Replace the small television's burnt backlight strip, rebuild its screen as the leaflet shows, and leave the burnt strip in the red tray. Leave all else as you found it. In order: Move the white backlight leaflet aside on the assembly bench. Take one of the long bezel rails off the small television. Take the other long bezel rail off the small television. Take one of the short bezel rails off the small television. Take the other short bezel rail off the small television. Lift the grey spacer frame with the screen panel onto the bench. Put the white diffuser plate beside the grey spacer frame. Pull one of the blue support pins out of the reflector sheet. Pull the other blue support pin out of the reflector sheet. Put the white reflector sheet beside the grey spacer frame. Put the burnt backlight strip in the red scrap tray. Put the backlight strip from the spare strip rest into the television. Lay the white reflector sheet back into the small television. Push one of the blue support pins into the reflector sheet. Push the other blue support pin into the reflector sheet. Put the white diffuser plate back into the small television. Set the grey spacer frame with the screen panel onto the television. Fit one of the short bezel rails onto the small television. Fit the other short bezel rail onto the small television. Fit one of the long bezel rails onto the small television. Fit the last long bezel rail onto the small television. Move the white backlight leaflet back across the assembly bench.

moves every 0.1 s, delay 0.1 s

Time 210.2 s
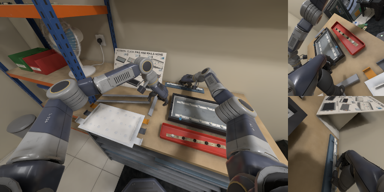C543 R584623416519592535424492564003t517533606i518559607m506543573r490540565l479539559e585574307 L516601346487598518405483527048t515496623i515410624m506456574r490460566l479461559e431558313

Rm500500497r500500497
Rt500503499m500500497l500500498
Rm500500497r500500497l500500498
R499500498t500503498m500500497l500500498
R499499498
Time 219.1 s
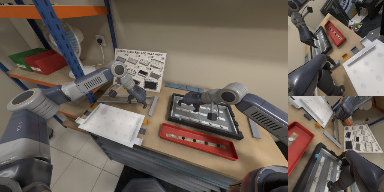C543 R559607341517595525416501555046t515505623i515589624m506544574r490540566l479539560e623568258 L485604343486597520406481527048t515496623i515410624m506456574r490460566l479461559e404562303

R453499489495496498500 L448505492e468505473
R453500487495496498500 L448505492500500502500e470502472
R454500486495496497500 L448504493e475502473
R454502484495496497500 L448505494500500502500e477506472
R454502483495496497500 L448504496e481505474
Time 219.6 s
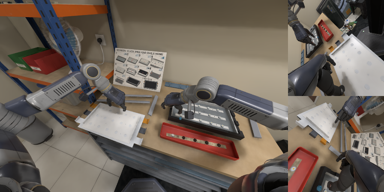C543 R533605335520597516413510548047t515504624i515589624m506544574r490540566l479539560e615557279 L456605340484597520406478527048t515496623i515410624m506456574r490460566l479461559e387563287

R454504481495496497500 L448505498500500502500e484503476
R454504480495496498500 L448505502e487500479
R455504479496496498500 L449505504500500502500e491501484
R456505479496496497500 L450504507e494499489
R459506480496496497500 L453506509e496499492
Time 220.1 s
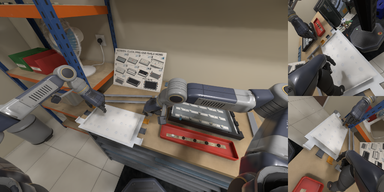C543 R509608325525596509410519540047t515504624i515589624m506544574r490540566l479539560e597552300 L428608340481596520407476527048t515496623i515410624m506456574r490460566l479461559e378566274

R466509482496497498500 L460509509501500502500e498499496
R475511487497498499500 L472510507
R487511492 L486510503
R496508496500499500500 L496508500
R500505498 L500504499
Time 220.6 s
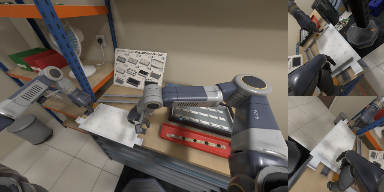C543 R493612317529596505410525534047t515504624i515589624m506544574r490540566l479539560e580552310 L410613344480596521407475527048t515496623i515410624m506456574r490460566l479461559e377567271

R501502499
hold
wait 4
R502501499 L502500500
R503501499 L503500500
hold
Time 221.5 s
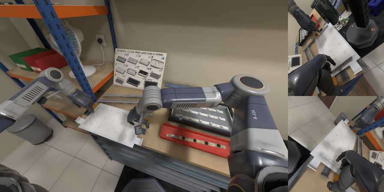C543 R492613317529596505409525534047t515504624i515589624m506544574r490540566l479539560e580552311 L409614344480596521407474527048t515496623i515410624m506456574r490460566l479461559e377568271

hold
hold
R501506499 L502504499
R501511499500501500500 L503509499500501500500
R502513498 L502512499
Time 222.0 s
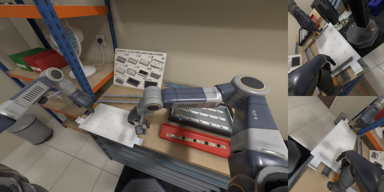C543 R493614317529596505409525534047t515504624i515589624m506544574r490540566l479539560e580553311 L410614344480596521407474527048t515496623i515410624m506456574r490460566l479461559e377568272

R502513498 L501511500
R504509498 L499507500
R505503498 L497503500500500500500
R505501498500500500500 L497501500
R504500498 L498500500
